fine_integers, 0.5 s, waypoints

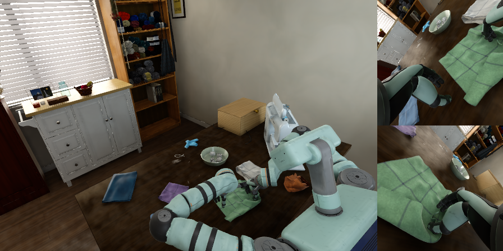R 476 -73 28, -6 1 -100, 98 -18 -6, 38, tips 13 14 104, 18 64 105, 3 65 105. L 491 113 87, -17 3 -98, -97 14 18, 30, tips 13 -18 104, 17 -61 105, 3 -61 105. Base. Camera -24 540 845, 76 -44 -47, -54 -84 -8
47602,-7348,2825,-23806,-19837,650,3781,1290,1428,10409,1755,6448,10539,304,6490,10545,49120,11299,8687,19818,-22795,-2050,3033,1263,-1783,10436,1736,-6065,10532,345,-6087,10517,0,0,0

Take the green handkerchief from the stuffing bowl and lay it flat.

47555,-7209,1655,-23856,-19878,613,3592,1297,1666,10459,1754,6201,10538,306,6244,10543,49126,11283,8692,19819,-22795,-2055,3067,1231,-1745,10431,1739,-6058,10534,348,-6094,10513,21,15,1
